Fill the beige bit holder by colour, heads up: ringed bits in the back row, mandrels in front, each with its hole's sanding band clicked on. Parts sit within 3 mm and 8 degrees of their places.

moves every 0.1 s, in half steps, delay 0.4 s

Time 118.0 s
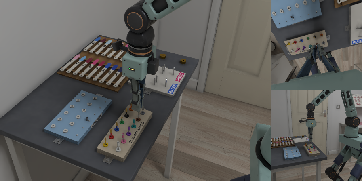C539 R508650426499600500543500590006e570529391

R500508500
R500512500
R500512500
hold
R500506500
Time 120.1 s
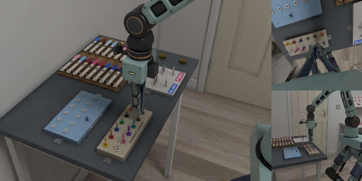C539 R508653425500600500543500590006e568530391

hold
hold
hold
R500506500
R500512500
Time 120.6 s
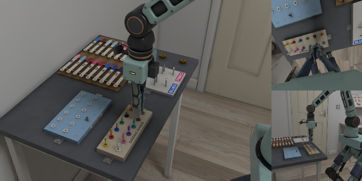C539 R508653425500600499543501590006e569529391

R500516500
R500514500
R500510500
R500510500
hold
hold
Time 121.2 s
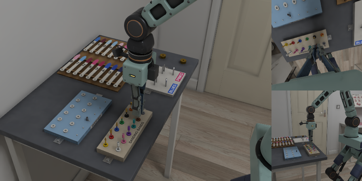C539 R508655425500600499543500590006e567530392

R500500500
R500492500
R500490500
hold
hold
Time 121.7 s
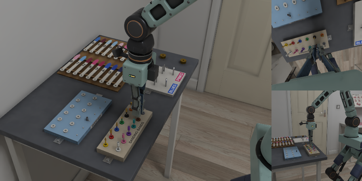C539 R508655425500600500543500590006e567530392

hold
R500504500
R500510500
hold
R500502500500500500510
R500500500500500500508
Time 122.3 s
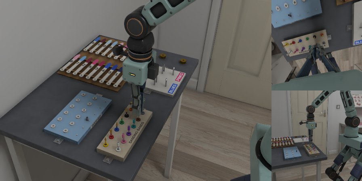C539 R508654425500600500543500590006e568530392

hold
hold
hold
hold
R497484501
